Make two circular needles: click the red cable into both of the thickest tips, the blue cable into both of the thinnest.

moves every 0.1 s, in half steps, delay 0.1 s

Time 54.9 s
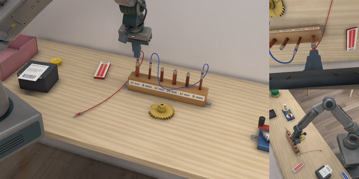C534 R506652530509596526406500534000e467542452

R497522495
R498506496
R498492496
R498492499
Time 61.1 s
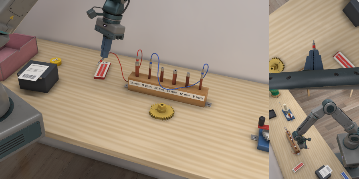C534 R475647518479596481433500574000e457537464

R585430567530490468500
R597436556530490468500
R608446534530490471500
R617454511532490472500e515498458
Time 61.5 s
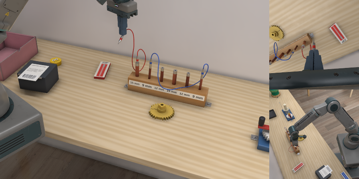C534 R494630536506600506427500569000e453532463

R618470482532490472500e520500443
R615486459532492472500e523500436
R606502444531492474500e527506426
R598516434529490475500e536516418
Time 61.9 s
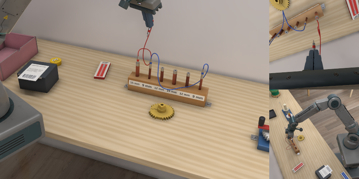C534 R520623534524592530423500563000e457532452

R583538434529492478500
R565558442527492481500
R541572459519494484500
R524574475511498491500
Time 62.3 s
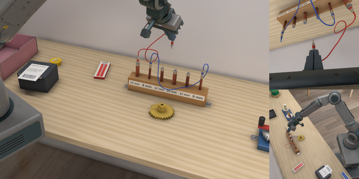C534 R538631521536578551419500558000e467539435

R509566489505500497500
R503554497
R500532497501500498500
hold
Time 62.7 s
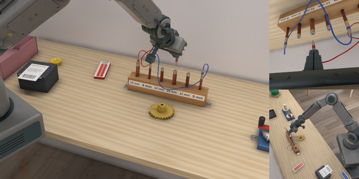C534 R542645517539574555418500558000e473546433

hold
R500500500
hold
hold
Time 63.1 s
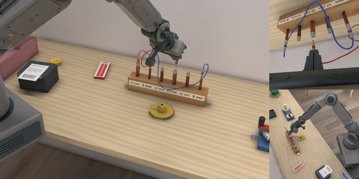C534 R541646517539573556418500557000e474547433

R497506500
R497514500
R497518500
R498518499499500502500
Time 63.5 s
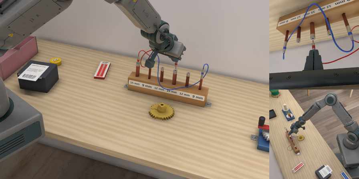C534 R541648517539573556418500557000e474547434

R498514496493500505500
R498512493487500510500
R498512496479500516500
R501512498472500521500
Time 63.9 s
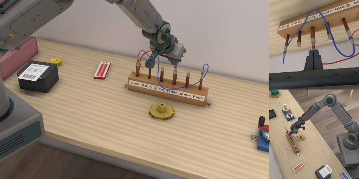C534 R541651516535579551418500557000e475548435

R500512500469500524500
R500516500469500524500
R500520500468502522500
R500524500469502521500
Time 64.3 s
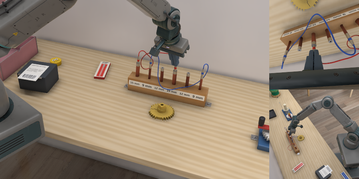C534 R541652516522592532418500557000e476550443

R497530500480500514500
R497536497
hold
R497534497
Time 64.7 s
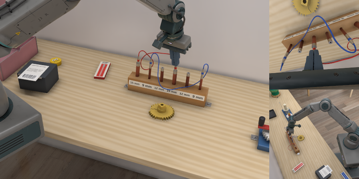C534 R541652517516596522418501557000e477553450

R498514499
R498496499
R500492500
hold
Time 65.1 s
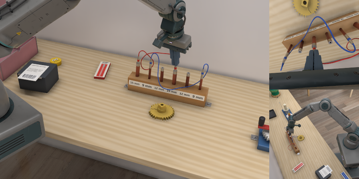C534 R541651516515597521418500557000e476553449

hold
hold
hold
R500498500500500500524
hold
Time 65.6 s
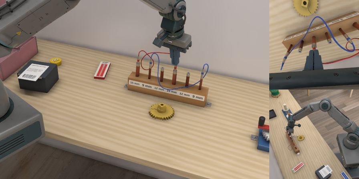C534 R541651516515597521418500557000e476553450

hold
hold
hold
hold
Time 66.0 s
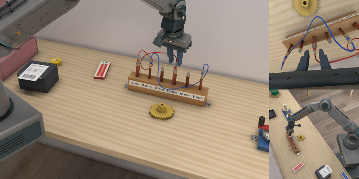C534 R541651516515597521418500557024e476553450

hold
R498498499
R489490488
R481476476
R474460462
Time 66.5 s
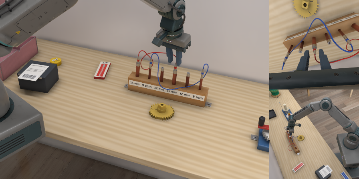C534 R540650515514597521418500557024e475551449

R468450454e468452454
R465442454
R467438456
R475446465
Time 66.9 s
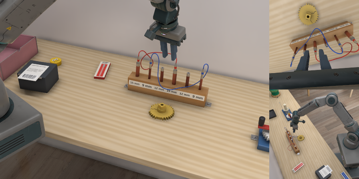C534 R534640506515597521418500557024e469541440

R482458474
R492476488
hold
hold
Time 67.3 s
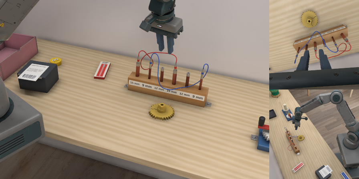C534 R530630501515597521418500557024e462534435

hold
hold
hold
hold
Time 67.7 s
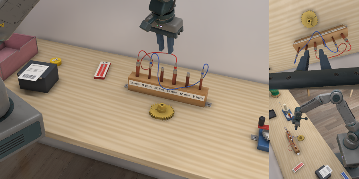C534 R530630501515597521418500557024e462534435

hold
hold
hold
hold
